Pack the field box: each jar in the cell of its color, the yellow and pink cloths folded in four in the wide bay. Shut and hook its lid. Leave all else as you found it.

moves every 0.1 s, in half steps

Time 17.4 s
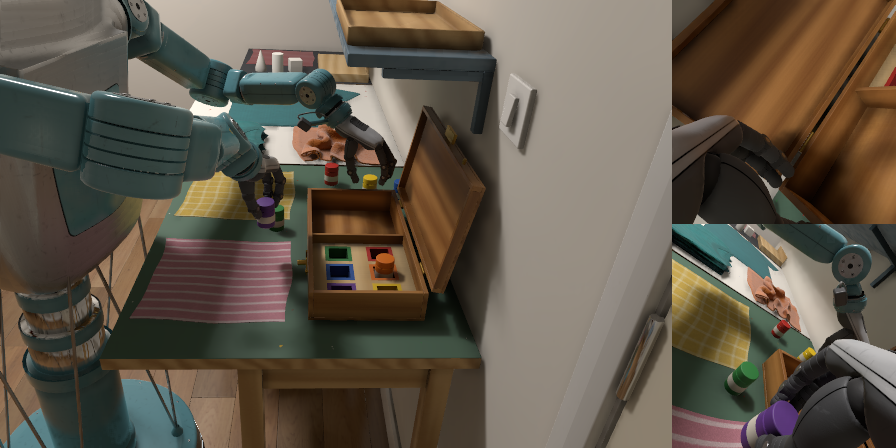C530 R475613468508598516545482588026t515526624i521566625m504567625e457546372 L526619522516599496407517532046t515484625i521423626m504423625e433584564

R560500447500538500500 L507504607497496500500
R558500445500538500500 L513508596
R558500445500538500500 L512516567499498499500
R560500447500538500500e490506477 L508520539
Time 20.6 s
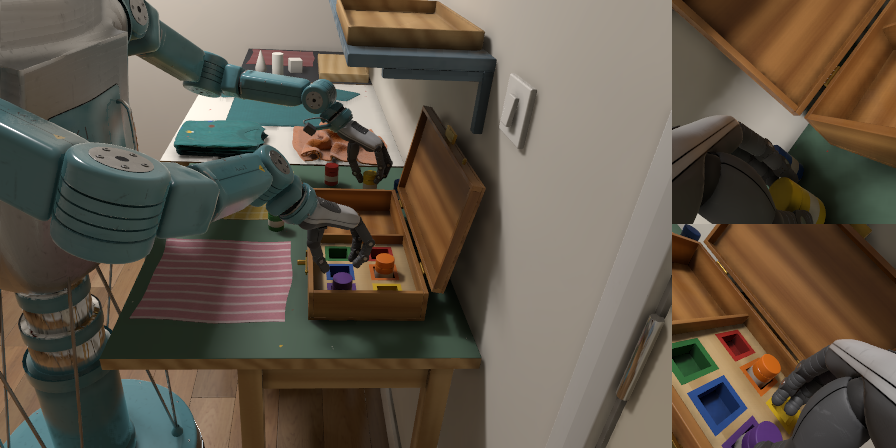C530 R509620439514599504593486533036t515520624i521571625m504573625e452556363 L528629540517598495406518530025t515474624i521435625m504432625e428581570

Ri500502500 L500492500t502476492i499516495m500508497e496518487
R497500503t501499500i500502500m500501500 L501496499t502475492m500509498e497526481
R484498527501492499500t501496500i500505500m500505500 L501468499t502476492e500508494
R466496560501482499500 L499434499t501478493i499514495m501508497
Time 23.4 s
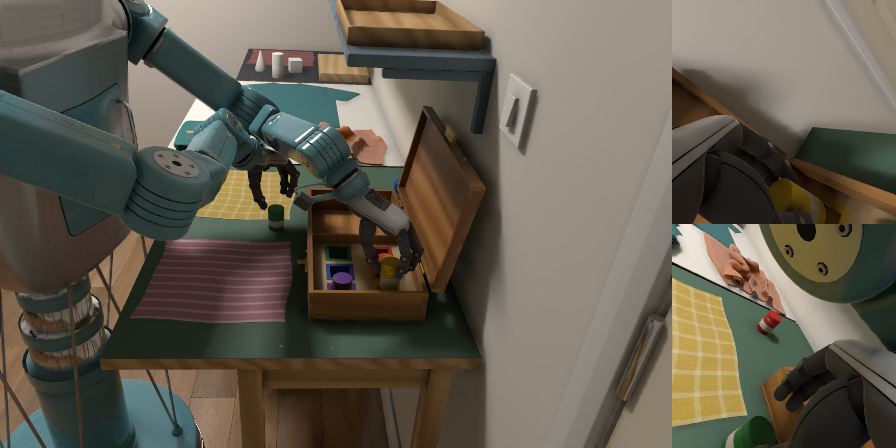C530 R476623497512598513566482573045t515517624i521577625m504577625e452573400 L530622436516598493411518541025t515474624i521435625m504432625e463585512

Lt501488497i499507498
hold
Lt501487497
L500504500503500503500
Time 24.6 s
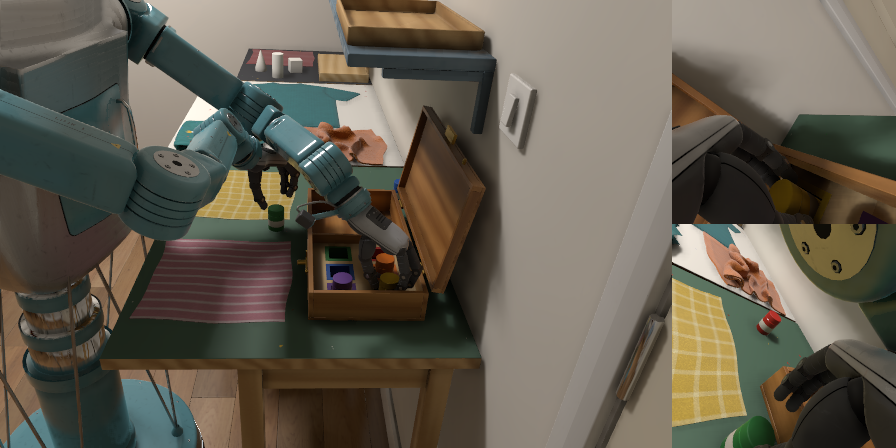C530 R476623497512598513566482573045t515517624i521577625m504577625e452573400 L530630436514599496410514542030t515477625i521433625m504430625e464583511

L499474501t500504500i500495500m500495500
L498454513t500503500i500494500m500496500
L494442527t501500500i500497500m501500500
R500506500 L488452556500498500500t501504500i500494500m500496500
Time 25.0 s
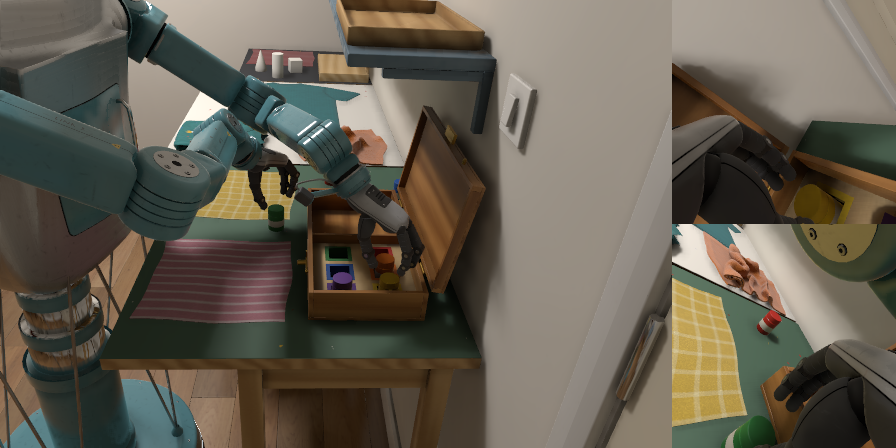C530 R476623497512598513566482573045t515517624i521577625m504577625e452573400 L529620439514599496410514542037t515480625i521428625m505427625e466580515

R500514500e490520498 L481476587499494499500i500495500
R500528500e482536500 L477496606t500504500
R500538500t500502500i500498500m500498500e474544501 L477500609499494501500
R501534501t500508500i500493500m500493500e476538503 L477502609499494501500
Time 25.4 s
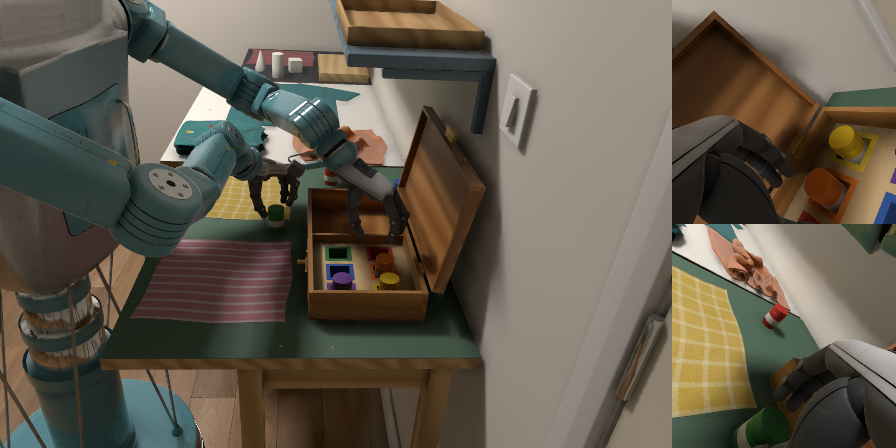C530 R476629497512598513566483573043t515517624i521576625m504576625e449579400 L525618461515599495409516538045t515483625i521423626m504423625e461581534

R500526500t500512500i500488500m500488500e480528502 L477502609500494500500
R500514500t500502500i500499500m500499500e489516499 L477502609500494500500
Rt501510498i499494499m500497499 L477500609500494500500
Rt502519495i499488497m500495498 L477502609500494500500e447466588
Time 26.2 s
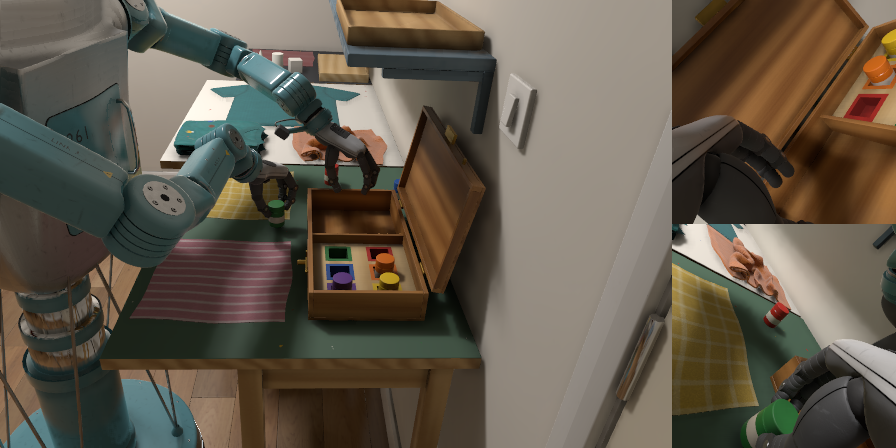C530 R476628497512598513566483573026t515527624i521568625m504568625e446583400 L515619508516599496406517530045t515484625i521423626m504423625e439568571

R503424497e526462496 L476502611500496500500
R518422484500504500500t502527490e531454486 L477502609500494500500
R536440465500512500500e523464474 L477502609500494500500
R558468445500518500500e513480464 L477502609500494500500
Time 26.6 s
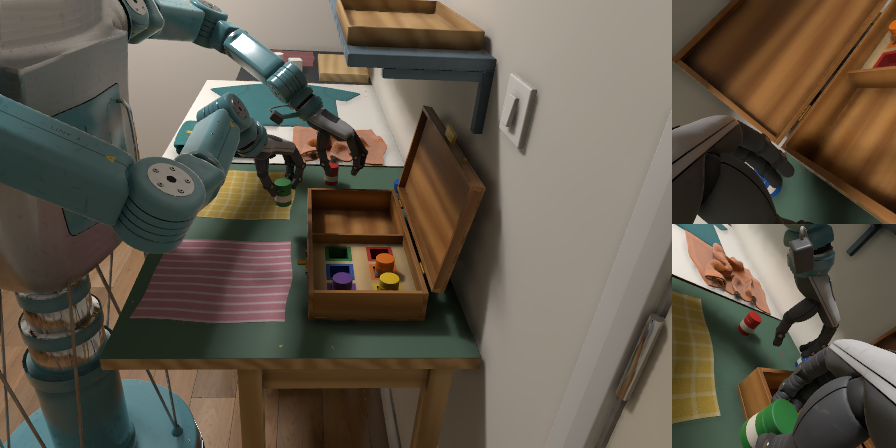C530 R481614492513598512570482569026t515527624i521568625m504568625e451576397 L510619531517599496405517527045t515484625i521423626m504423625e426554582

R572488430500522500500e507490456 L477502609500494500500
R579498424500526500500e504494453 L479506602499494499500
R579500424500526500500t502526491i500483495m500491497e502492458 L481510592499494499500
R578502425500526500500e501492465 L483516568
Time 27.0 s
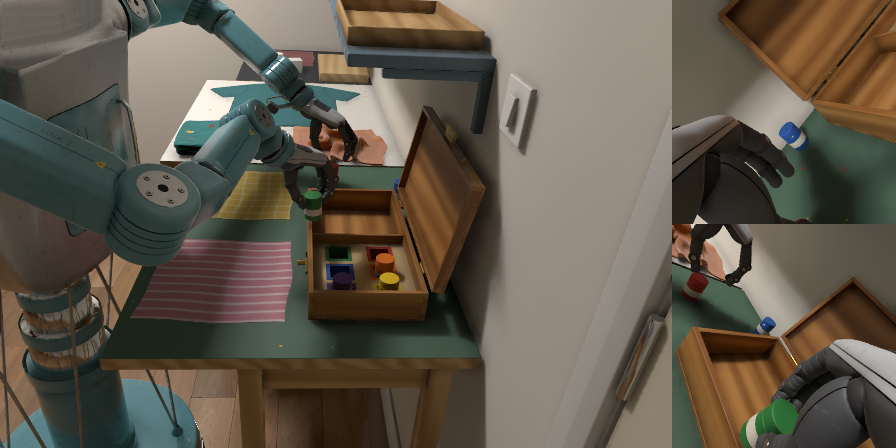C530 R497613476514598510581482556026t515527624i521568625m504568625e452574388 L506620552518598496404518522045t515484625i521423626m504423625e418541585

R575502428500526500500t502525491m500492497e499494469 L489518542501496501500
R558518442500520500500e497502479 L496514517
R539536462500512500500t502524492i499484495 L500508506
R519542483
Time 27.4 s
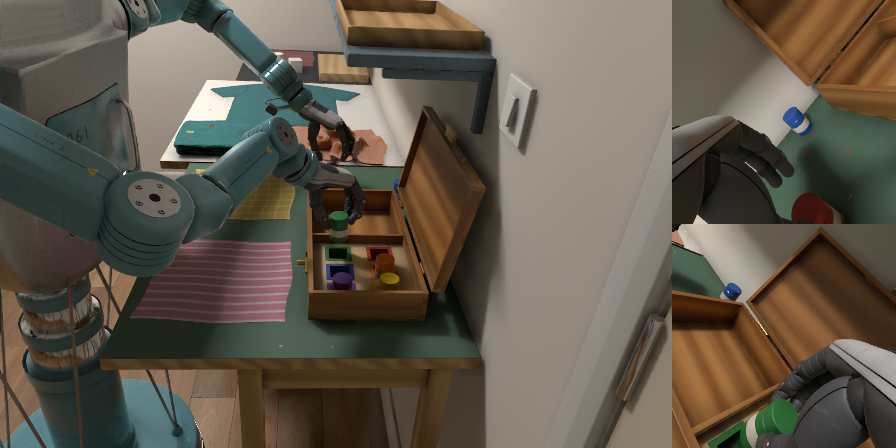C530 R509618466515598508588483545026t515527624i522568625m504568625e451574383 L505623555517598497404517521045t515484625i521423626m504423625e417540586

R506536495i499485495
R500522500499500499500m501492498
hold
hold
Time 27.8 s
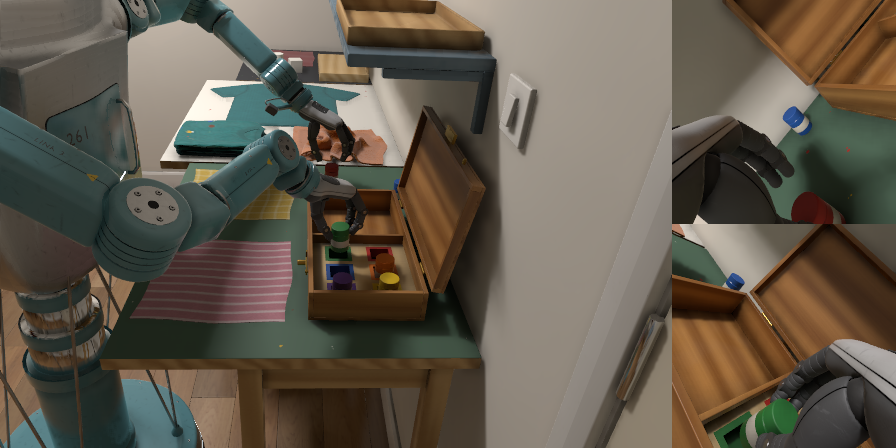C530 R509622465516598508588482545026t515527624i522568625m504569625e450576383 L505623555517598497404517521045t515484625i521423626m504423625e417540586

R499500501
hold
hold
R500504500497500503500 L500506500
R499510501496500504500 L500516500
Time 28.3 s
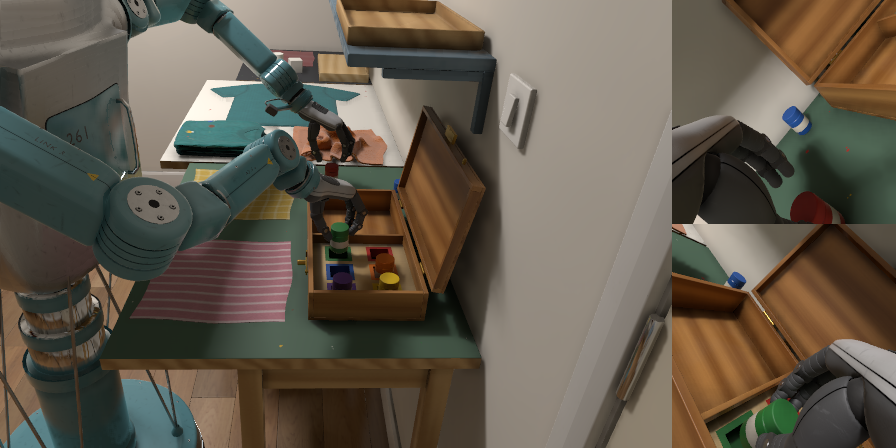C530 R509623466515599507588484545026t515527624i522568625m504569625e450576384 L505624555517598497404517521045t515484625i521423626m504423625e417541586

R499522501496500504500 L500530500
R500532500t502518495i499488497m500494498 L500540497t500496500i500503500m500503500
R500530500t501506498i499496499m500498499 L500534497t500490500i500509500m500508500
R500524500t500499500i500501500m500501500 L500524500t500488500i500512500m500512500
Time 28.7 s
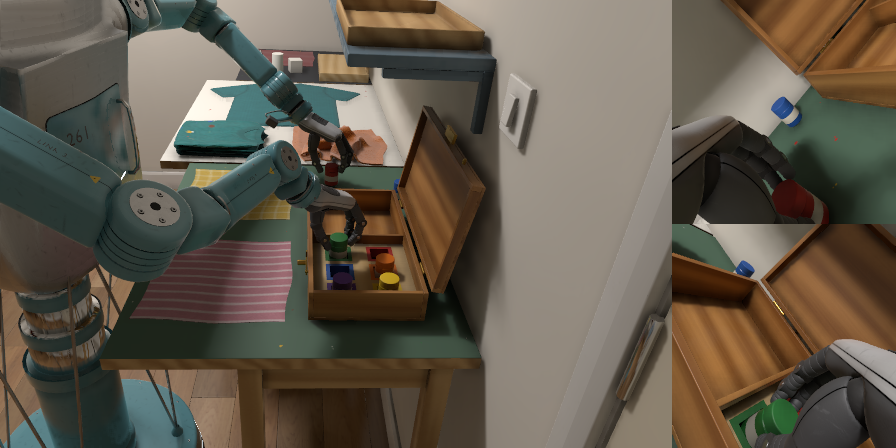C530 R508629466513599505588486546027t516526624i522568625m504569625e449578386 L505631555517598497404517521035t515478625i521428626m504428625e419545585

R500514500t500499500i500501500 Lt500496499i500503499m500501499
R500504500t500499500i500502500m500502500 L500504500t501488497i499507498m500503499
R500490500t500499500i500502500m500503500 Lt502478493i499512496m500506497
R501474499t500497500i500504500m500504500 L500498500t502473491i499517495m500510497
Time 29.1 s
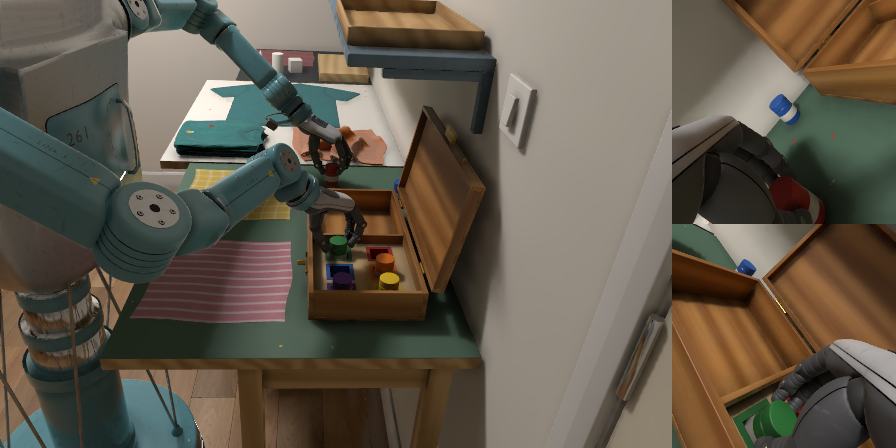C530 R508629466513599505588486546032t515524624i522571625m504572625e449579386 L505632555517598497404517521026t516472624i521432625m504430625e419546585

R499452490 L500486500t501482495i499512497m500507498
R495440480500498500500t500496500i500501500m500501500e513468470 L501470499t501484495
R491452460499490501500 L501442499m501507498
R489476440497480503500 L502422496t501483495
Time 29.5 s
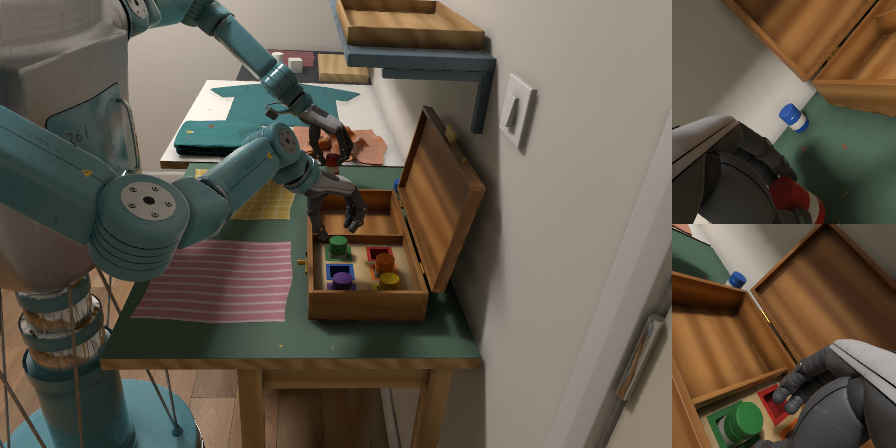C530 R507618460513599505586486550038t515520624i522573625m504574625e451573379 L505623555517598497404517521026t515473624i521433625m504430625e418542585

R485492417496472504500i499500500 L507426472500502500500t501480494i500513497m501508498
R483498403497468505500 L515444441t502477493i500514496
R481502398495468507500 L522470416499504501500t502475491i499516495m501510497
R480504397495470507500 L527490401
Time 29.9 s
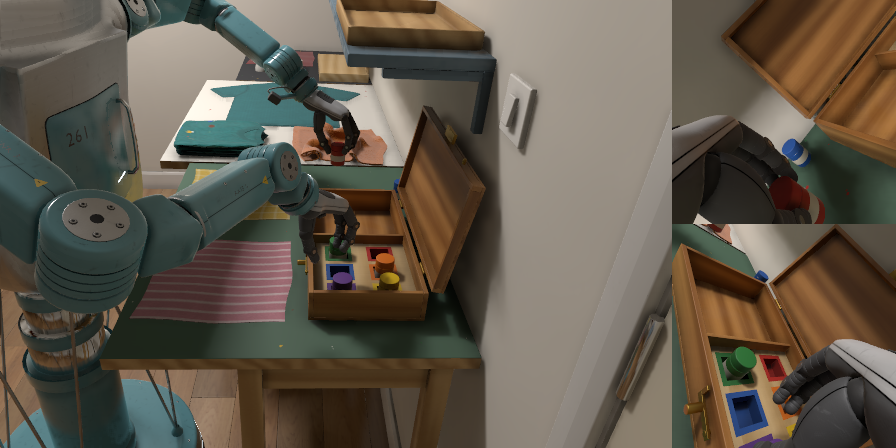C530 R503618439508600504573491568038t515520624i521573625m504574625e446569360 L508613542516599496404517523025t515472624i521433625m504430625e419541585

R480502397496470504500e466462417 L530498395499504499500t502474491i499517495m500511497
R480502397496468504500 L528500394500504497500
R480500397497468505500 L528498394
R481502398497468505500i500501500m500501500 L528500394500504500500e563572454
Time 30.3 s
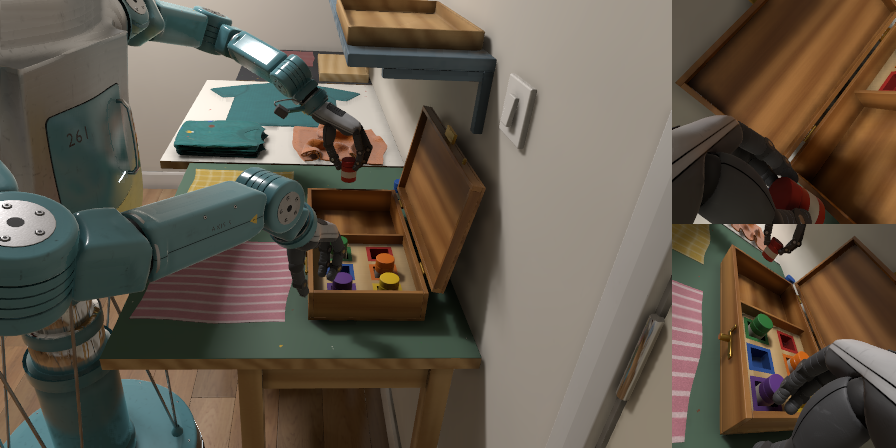C530 R499618418505600503556495583038t515520624i521573625m504574625e438561344 L514613519517598496405518525025t515472624i522434625m503431625e429558580

R481502398497468505500 L530500393t502476492i499514495e567564446
R481502401494470505500 L530500393500504500500
R483506418496472504500 L528500394500504500500t502478493i499513496m501509497
R488510438498476504500 L527500395499504499500i498512496
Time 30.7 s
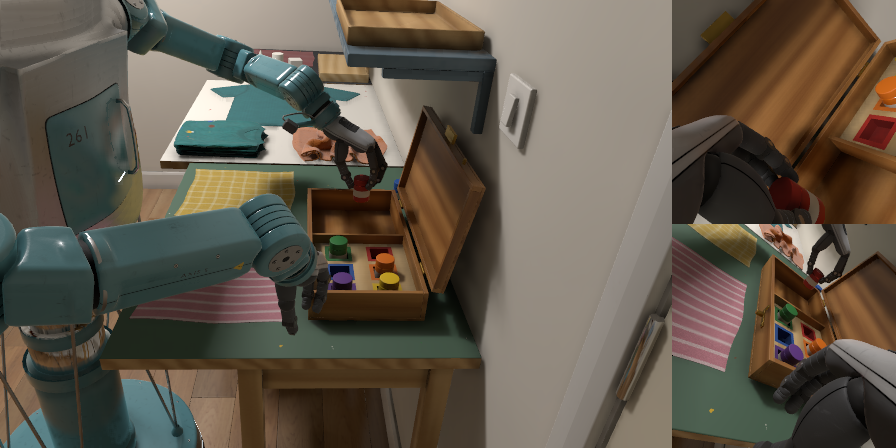C530 R495619399501600501537498593039t515520624i521574625m504575625e430559336 L520613497517598495406517528025t515473624i522434625m504431625e443571566

R492514459497484503500 L528498394499504499500t502479494
R494516473497490503500 L528498394500504500500
R496512487499496501500 L527500398501504499500
R499504496 L525504405501504499500
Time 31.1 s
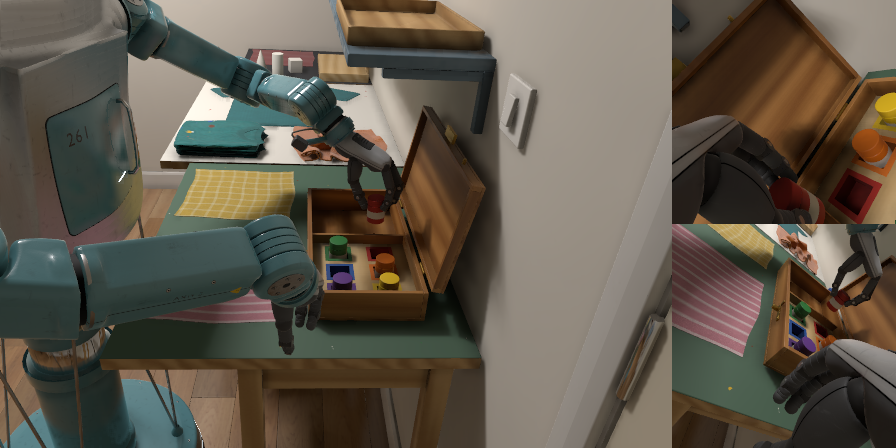C530 R494622394500600501531499595039t515520624i521574625m504575625e429560335 L526613475517598495406517531025t515473624i521434625m504431625e455578549

L518522427e529514436
L514538453499502499500
L507542478
L502534493
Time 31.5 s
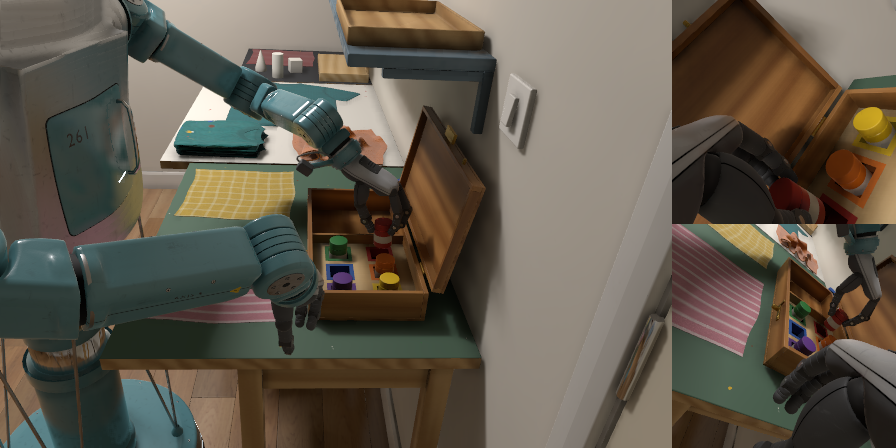C530 R494622394500600500532500595039t515520624i521574625m504575625e429560335 L529620466517598495407518532025t515473624i521434625m504431625e459582538

R500500500 L497518500t502482495i500509498m501507498
L499506501t501485496i500507498m501506498
hold
hold
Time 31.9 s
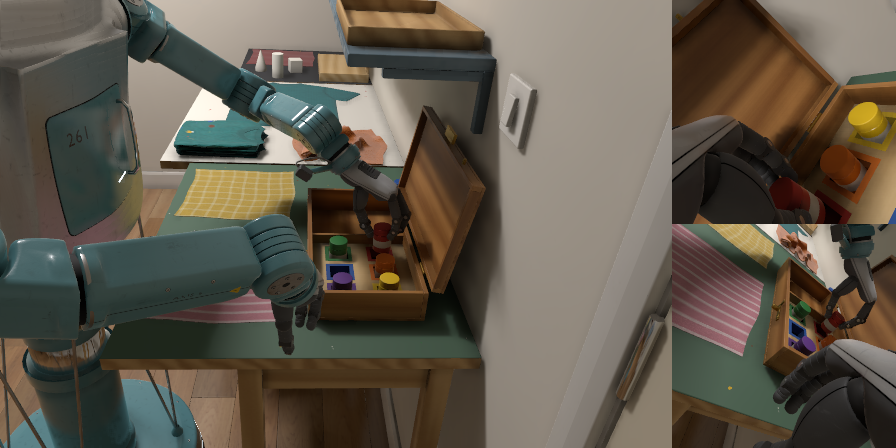C530 R494622394500600500532500595039t515520624i521574625m504575625e429560335 L529622466517598494407518532026t515473624i522434625m504431625e458583538

L500506500501500504500i499508498
L500516500503500506500
L500524500504500504500t502484496m500507498
L500530500t501488497i499507498m500506498
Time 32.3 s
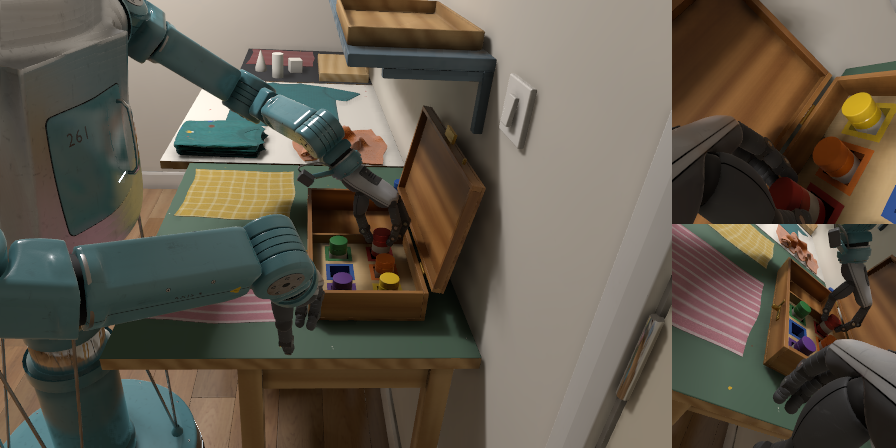C530 R494622394500600500532500595039t515520624i521574625m504575625e429560335 L529626466514599496406515532026t515473624i522434625m504431625e458583537

L500528500t500496499i500502499m500502499
L500524500t500501500i500499500m500499500
L500514500t500501500m500498500
L500502500t500502500i500498500m500498500
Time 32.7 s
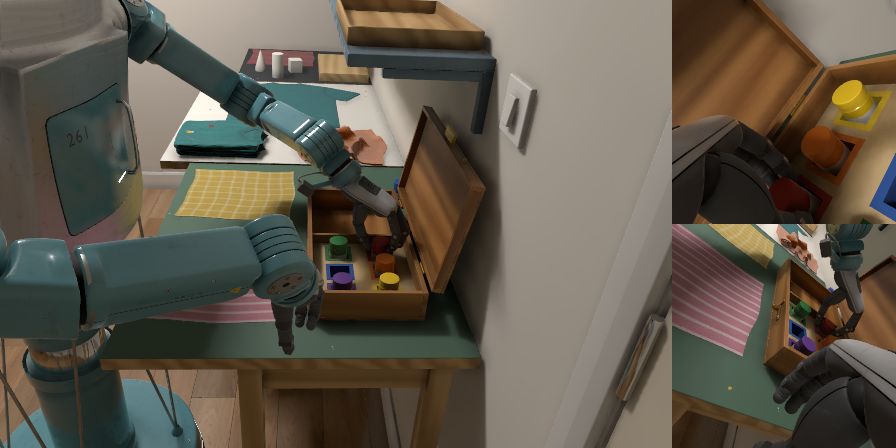C530 R494622394500600500532500595039t515520624i521574625m504575625e429560335 L529630466514599496406515532029t515475624i522432625m504429625e457585536

L500486500t500502500i500497500m501498500
L500472503t500504500i500495500m501496500
L498454513i500497500m500497500
L498442528499498501500t500503500i500498500m500499500
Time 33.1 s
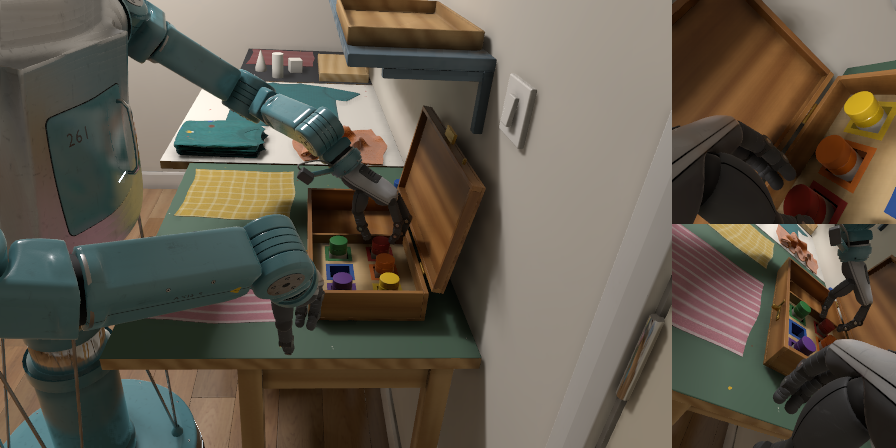C530 R494622394500600500532500595039t515520624i521574625m504575625e429560335 L528623467514599496406515532037t515478624i522428625m504425625e458583538

L497456559500490500500t500506500i500495500m500497500e493474549
L495480585500484500500
L493496600499480499500t500504500
L493502606499480499500
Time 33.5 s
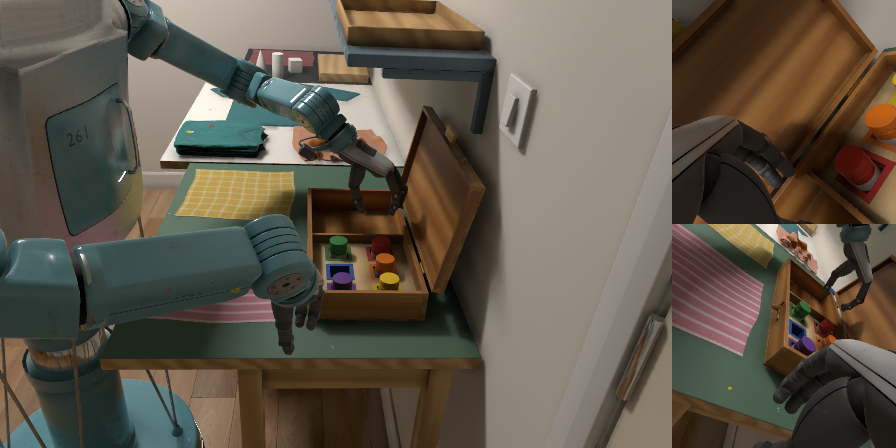C530 R494622394500600500532500595039t515520624i521574625m504575625e429560335 L528619483515599497404515522045t515483624i522423625m504423625e454579550

L494502607500482500500i499499500
L494502607500482500500
L494502607500482500500e458470561
L494502607500482500500e460466557
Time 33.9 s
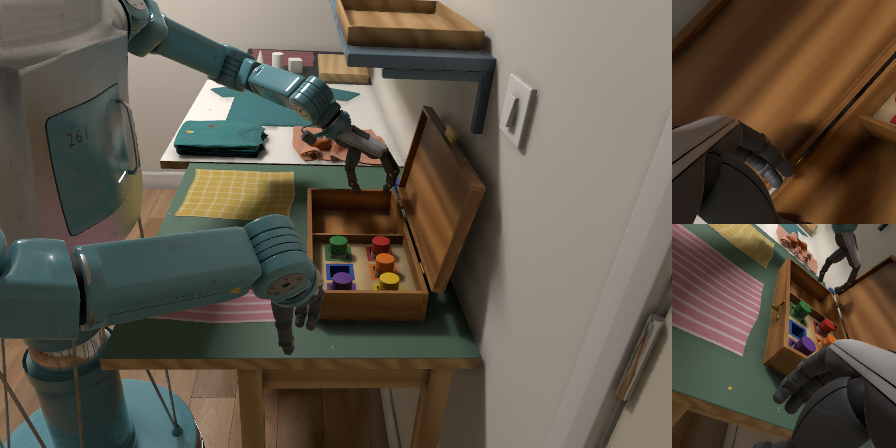C530 R494622394500600500532500595039t515520624i521574625m504575625e429560335 L526619509516599499402516508046t515484624i521423625m504423625e445575563

L500502608501480499500e462468547
L511504603501476499500e471474534
L541502587499478499500
L569502567499480499500
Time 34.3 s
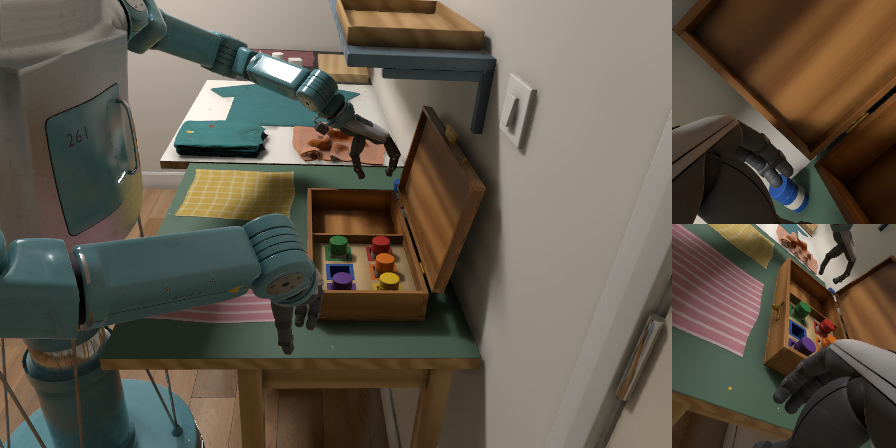C530 R494622394500600500532500595039t515520624i521574625m504575625e429560335 L531619529517599501402517492046t515484624i521423625m504423625e440569570

L584504546501482499500
L581510530501484499500
L557516519501488499500
L529518514501492499500
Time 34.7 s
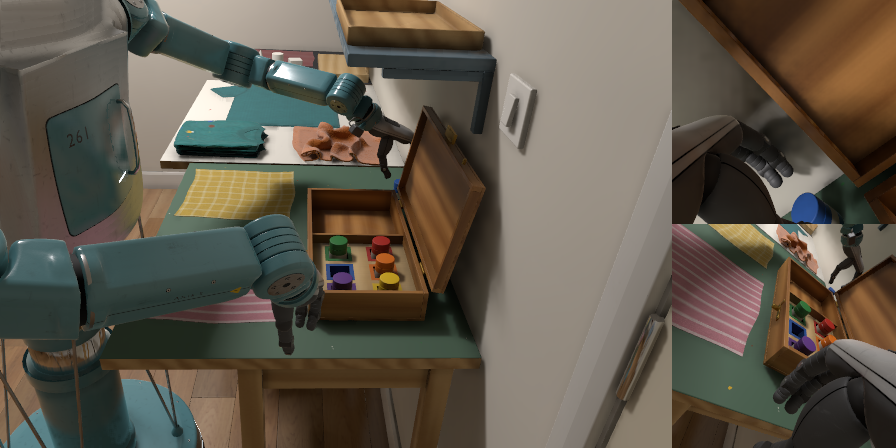C530 R494622394500600500532500595039t515520624i521574625m504575625e429560335 L545622535517599503403517482046t515484624i521423625m504423625e448573562

L509512508
hold
hold
L500508497
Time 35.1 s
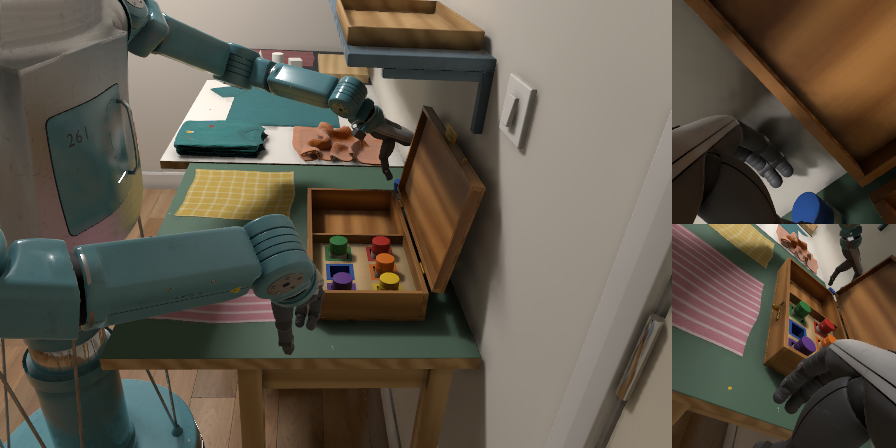C530 R494622394500600500532500595039t515520624i521574625m504575625e429560335 L546623536517598504403518481046t515484624i521423625m504423625e448573561

L500516497
L501530499
L500538500t500497500i500502500m500503500
L499534499t500491500i500508500m500508500
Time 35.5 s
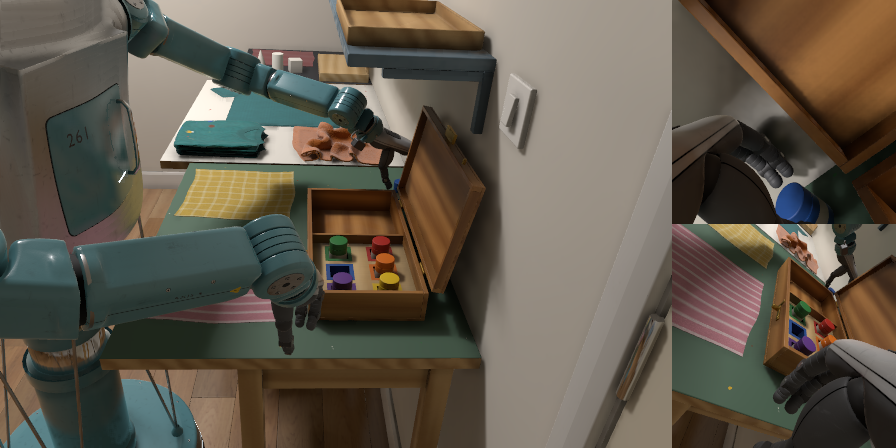C530 R494622394500600500532500595039t515520624i521574625m504575625e429561335 L546629536517598504403518481045t515483624i521423625m504423625e448576560

L499524499t500488500i500511500m500512500
Lt500492500i500508500m500507500
L500504500t501494498i500503499m500502499
Lt501485496i500507498m500504498
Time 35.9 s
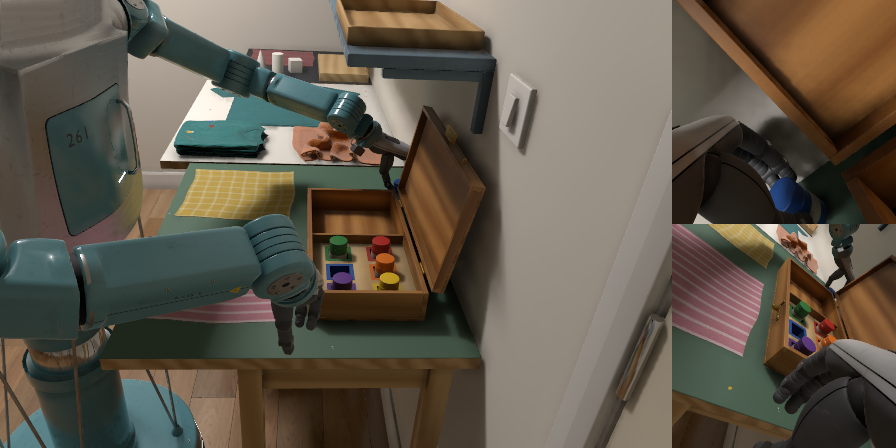C530 R494622394500600500532500595039t515520624i521574625m504575625e429560335 L546632535517598504403518481029t515475624i521432625m504430625e448577559

L500500500t502475491i500513495m500508496
L500488500t501482495i500510497m500507497
L500470500i499511497m500509497
L500444500i499510498
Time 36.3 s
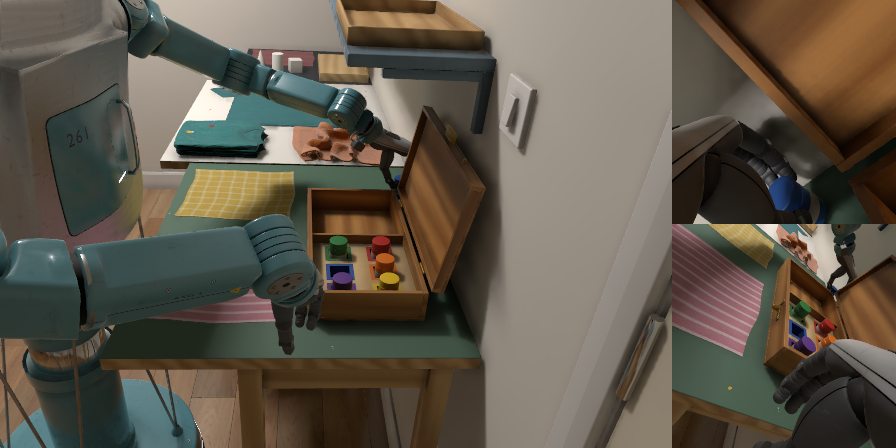C530 R494622394500600500532500595039t515520624i521574625m504575625e429561335 L546628535517598504403518481026t515473624i521433624m504431625e448576559

L496424498
L475426490499504499500t501480494i500512497e488464532
L448444484499510501500t501477493i500514496m501510497
L425472473499514501500t502474491i499515495m501511497
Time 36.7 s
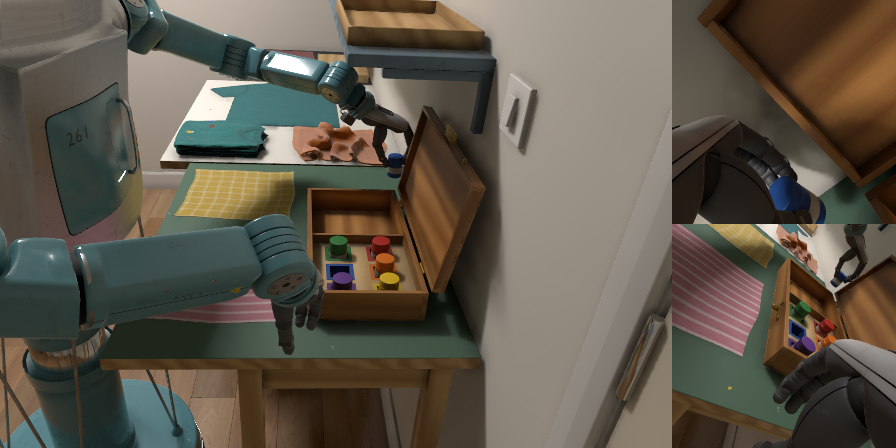C530 R494622394500600500532500595039t515520624i521574625m504575625e429560335 L539614533518598503403518486026t515473624i522433625m504431625e445569566

L413494460500518500500
L418504439500520500500
L436502420499522501500
L457502404500522503500
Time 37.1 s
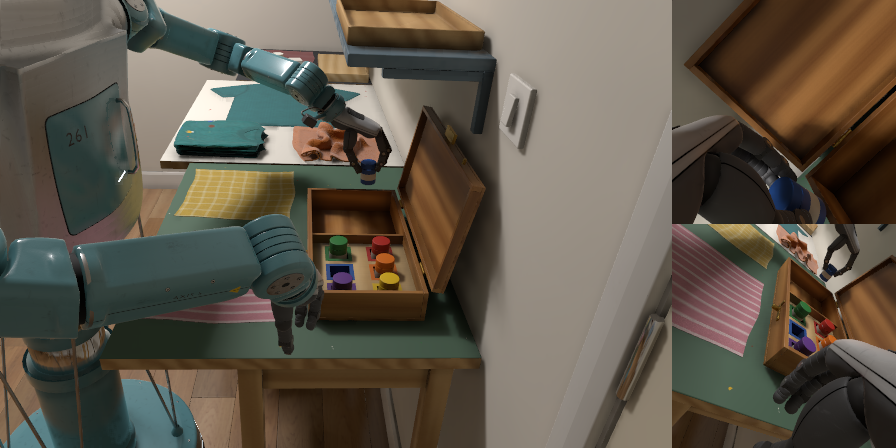C530 R494622394500600500532500595039t515520624i521574625m504575625e429560335 L524614519518598500402518500025t515473624i521433624m504431625e438568571

L472500396501520501500
L477498394500520500500e533528462
L479498395499520501500e535526458
L479498395499520501500e535528452
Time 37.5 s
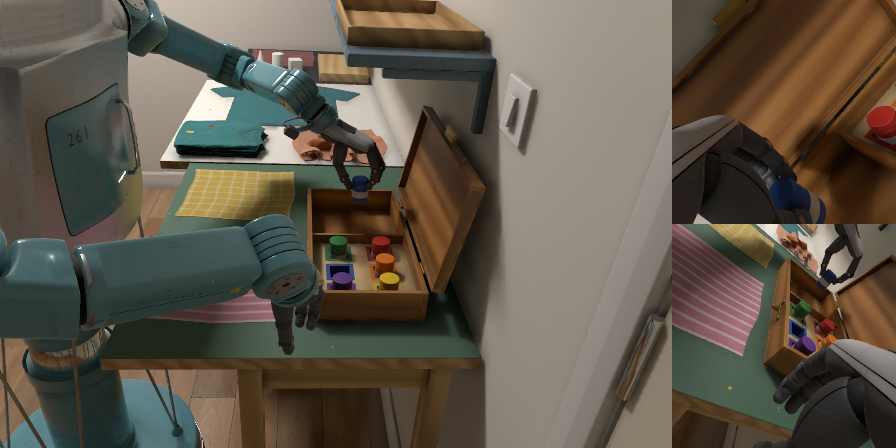C530 R494622394500600500532500595039t515520624i521574625m504575625e429560335 L519614497517598498403517514025t515473624i521433624m504431625e444574564

L480498394500518500500e535530447
L480498394500518500500e536528441
L480498394500520500500e533526438
L479498395500520500500e533522435
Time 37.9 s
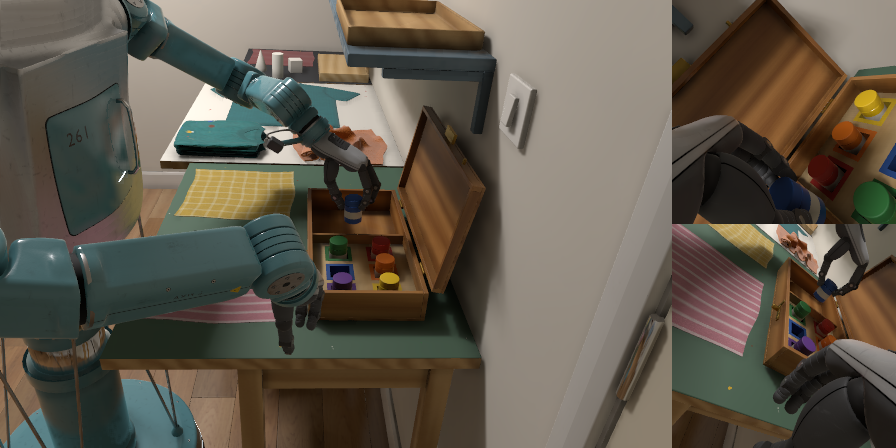C530 R494622394500600500532500595039t515520624i521574625m504575625e429560335 L514614474517598495406517528025t515473624i521433624m504431625e452580551

L479498395497518500500e532520434
L480500400499520499500t501477493i500512497m500509497e528516435
L482504408500520500500t500483495i500509498m500508498e522512437
L487520431500514500500e510514451
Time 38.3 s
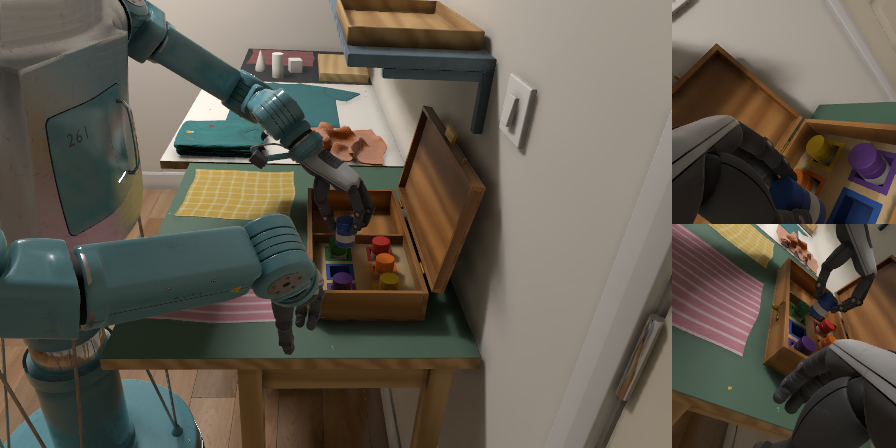C530 R494622394500600500532500595039t515520624i521574625m504575625e429560335 L510614454516598493410518540026t515473624i521433625m504431625e458584538

L491538457e498520467
L495542480m501508497e492518485
L499534493
L500518500
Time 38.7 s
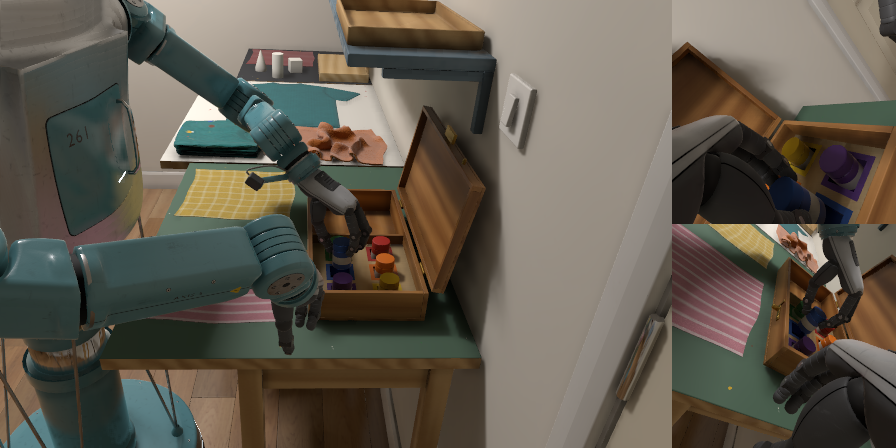C530 R494622394500600500532500595039t515520624i521574625m504575625e429560335 L510622450516598493411518541026t515473624i521433625m504431625e457587533

hold
hold
hold
L500508500501500501500
L500518500503500503500
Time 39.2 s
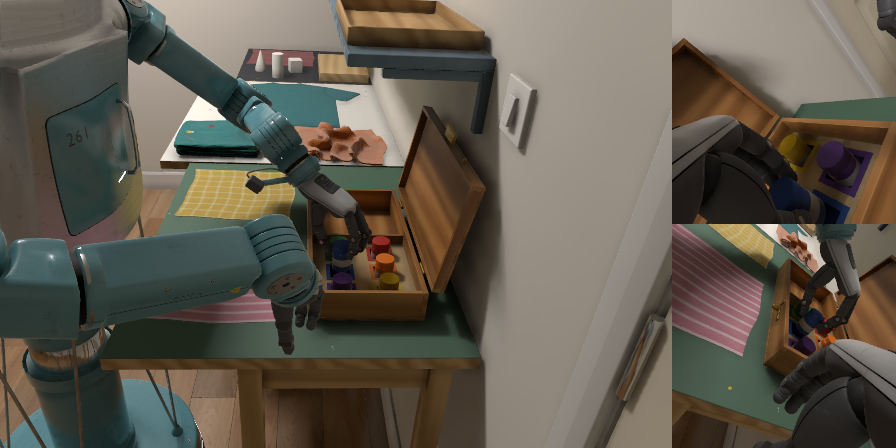C530 R494622394500600500532500595039t515520624i521574625m504575625e429560335 L510623450516598493411517541026t515473624i521433625m504431625e457587533

L500526500503500503500
L500528500t500487497i499507498m500506498
L500526500t500496499i500502499m500502499
L499522499t500501500i500499500m500499500
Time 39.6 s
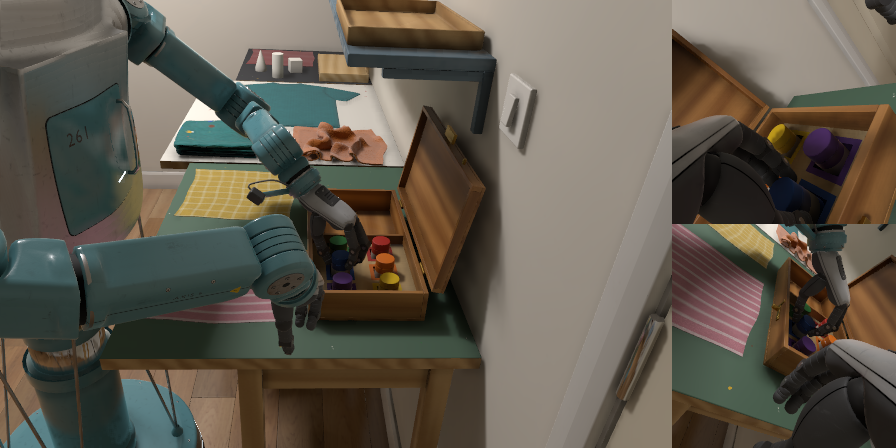C530 R494622394500600500532500595039t515520624i521574625m504575625e429560335 L509629450514599494410516542027t515474624i521433625m504431625e455589532

Lt500501500i500498500m500498500
L500502500t500501500i500498500m500498500
L501488501t500502500i500498500m500498500
L500472500t500503500i500497500m500497500
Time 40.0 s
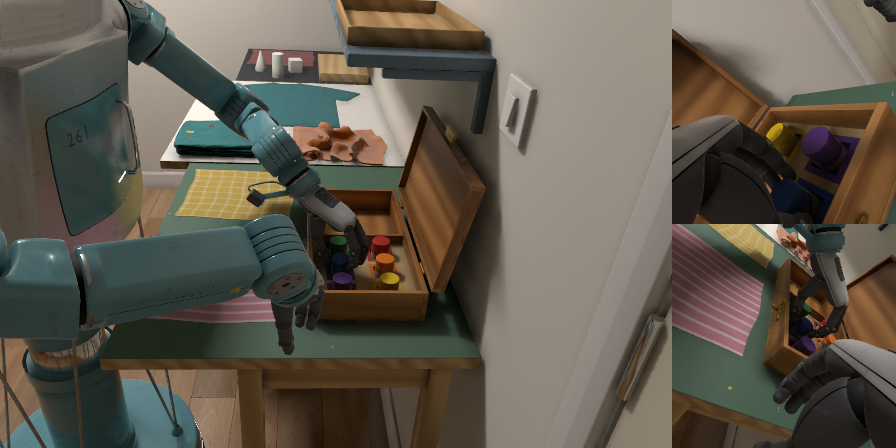C530 R494622394500600500532500595039t515520624i521574625m504575625e429560335 L509628450515599494410516542032t515476624i521430625m504428625e455589532

L492452494i500498500m500498500
L482440489500502500500t500502500
L470454481501512501500t500502500i500499500
L459476472503524503500
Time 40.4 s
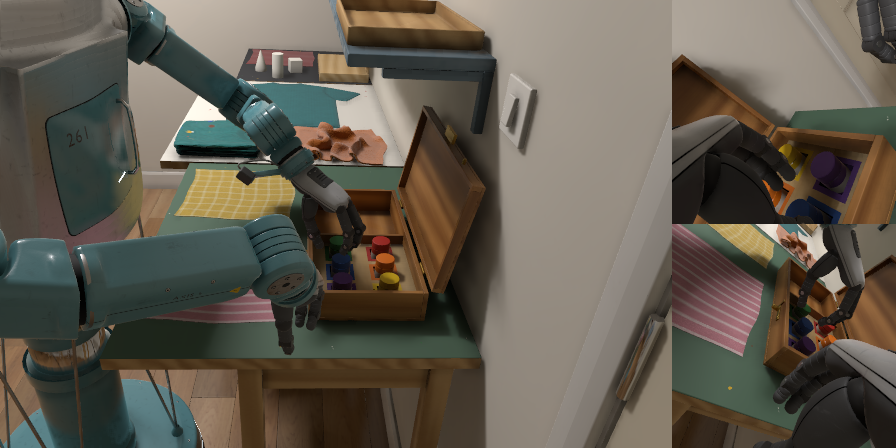C530 R494622394500600500532500595039t515520624i521574625m504575625e429560335 L505619447514599494413515547036t515479624i521428625m504426625e457587532

L444492462504532504500i500499501e510490493
L432498451505536503500e511494488
L424502448504536502500e507500481
L422502446503536503500
